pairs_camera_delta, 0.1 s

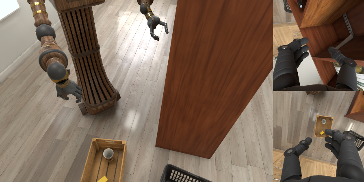R -340 34 995, -2 50 87, 99 -8 7, 36, tips 0 -28 145, 23 26 146, 0 26 146, -23 26 146. L 172 -384 1281, 48 85 -22, 85 -51 -14, 56, tips 0 38 145, 23 -36 146, 0 -36 146, -23 -36 146. Camera 1715, 0 -68 -74

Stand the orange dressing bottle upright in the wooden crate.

R: position x=-23 y=+13 z=+4 rotation rx=+0.9 ry=+3.1 rz=+2.6 grip=+1 thumb thumb_x=+0 thumb_y=+0 thumb_z=+0 index index_x=+0 index_y=+0 index_z=+0 middle middle_x=+0 middle_y=+0 middle_z=+0 ring ring_x=+0 ring_y=+0 ring_z=+0 | L: position x=+7 y=-7 z=+22 rotation rx=-4.6 ry=-15.2 rz=-6.4 grip=+1 thumb thumb_x=+0 thumb_y=+0 thumb_z=+0 index index_x=+0 index_y=+0 index_z=+0 middle middle_x=+0 middle_y=+0 middle_z=+0 ring ring_x=+0 ring_y=+0 ring_z=+0
